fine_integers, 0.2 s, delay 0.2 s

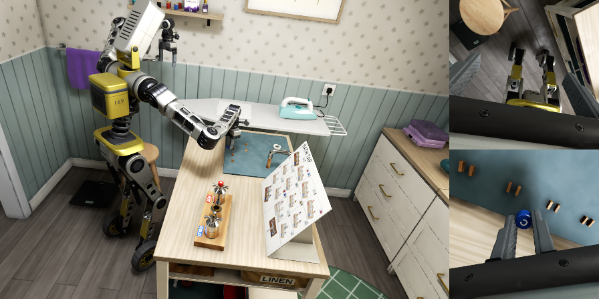R 383 -396 46, 0 0 -100, -21 -98 0, 21. L 378 143 358, 0 0 -100, 0 -100 0, 110. Base. Camera -662 -1216 852, 66 53 -53, 68 -73 11
38275,-39571,4627,-31225,3335,-50,2067,37789,14308,35772,31409,7,3,11000,0,0,0

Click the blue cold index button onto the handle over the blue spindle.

33744,-42992,7195,-30523,7464,-88,964,37773,14292,35781,31411,6,7,11000,0,4,-2
